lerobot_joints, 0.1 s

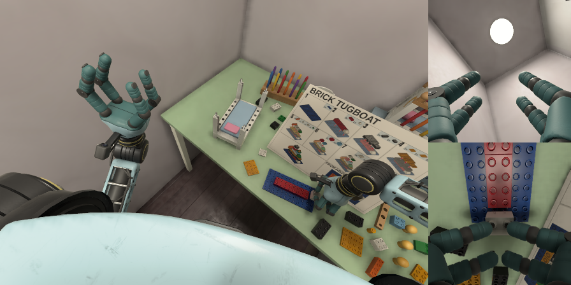R joints 42 79 -76 120 64 -67 60, 338 -319 51, 0 0 -100, 97 -24 0, 14, tips 19 -15 110, 19 15 110, -19 10 107, -19 -9 106. L joints -28 5 7 137 -9 64 98, 294 214 490, 14 -27 95, -2 -96 -27, 46, tips 19 31 131, 19 -31 131, -19 -31 131, -19 31 131. Torso joints 731. Base. Head 14 59. Camera 116 16 656, 50 13 -86, 25 -97 0
{"right_j1.pos": 41.9, "right_j2.pos": 78.5, "right_j3.pos": -76.2, "right_j4.pos": 120.4, "right_j5.pos": 63.6, "right_j6.pos": -66.5, "right_j7.pos": 60.4, "right_grip.pos": 13, "right_thumb_x.pos": 18.6, "right_thumb_y.pos": -15.0, "right_thumb_z.pos": 110.0, "right_index_x.pos": 18.6, "right_index_y.pos": 15.2, "right_index_z.pos": 109.7, "right_middle_x.pos": -18.6, "right_middle_y.pos": 9.7, "right_middle_z.pos": 106.5, "right_ring_x.pos": -18.6, "right_ring_y.pos": -9.3, "right_ring_z.pos": 106.2, "left_j1.pos": -28.1, "left_j2.pos": 5.2, "left_j3.pos": 7.2, "left_j4.pos": 136.9, "left_j5.pos": -9.3, "left_j6.pos": 64.0, "left_j7.pos": 98.3, "left_grip.pos": 41, "left_thumb_x.pos": 18.6, "left_thumb_y.pos": 30.9, "left_thumb_z.pos": 131.2, "left_index_x.pos": 18.6, "left_index_y.pos": -31.5, "left_index_z.pos": 130.5, "left_middle_x.pos": -18.6, "left_middle_y.pos": -31.5, "left_middle_z.pos": 130.5, "left_ring_x.pos": -18.6, "left_ring_y.pos": 30.9, "left_ring_z.pos": 131.5, "t1.pos": 730.7, "forward.pos": 0.0, "left.pos": 0.0, "turn_left.pos": 0.0, "pan.pos": 14.2, "tilt.pos": 59.1}

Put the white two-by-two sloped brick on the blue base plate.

{"right_j1.pos": 41.5, "right_j2.pos": 78.8, "right_j3.pos": -76.4, "right_j4.pos": 120.5, "right_j5.pos": 63.0, "right_j6.pos": -65.6, "right_j7.pos": 60.0, "right_grip.pos": 0, "right_thumb_x.pos": 18.6, "right_thumb_y.pos": -10.7, "right_thumb_z.pos": 107.6, "right_index_x.pos": 18.6, "right_index_y.pos": 8.4, "right_index_z.pos": 104.9, "right_middle_x.pos": -18.6, "right_middle_y.pos": 9.4, "right_middle_z.pos": 106.3, "right_ring_x.pos": -18.6, "right_ring_y.pos": -9.3, "right_ring_z.pos": 106.9, "left_j1.pos": -28.1, "left_j2.pos": 5.2, "left_j3.pos": 7.2, "left_j4.pos": 136.9, "left_j5.pos": -9.3, "left_j6.pos": 64.0, "left_j7.pos": 98.3, "left_grip.pos": 42, "left_thumb_x.pos": 18.6, "left_thumb_y.pos": 31.7, "left_thumb_z.pos": 130.5, "left_index_x.pos": 18.6, "left_index_y.pos": -31.8, "left_index_z.pos": 130.6, "left_middle_x.pos": -18.6, "left_middle_y.pos": -31.8, "left_middle_z.pos": 130.6, "left_ring_x.pos": -18.6, "left_ring_y.pos": 30.8, "left_ring_z.pos": 131.5, "t1.pos": 730.7, "forward.pos": 0.1, "left.pos": 0.1, "turn_left.pos": 0.0, "pan.pos": 14.2, "tilt.pos": 59.1}
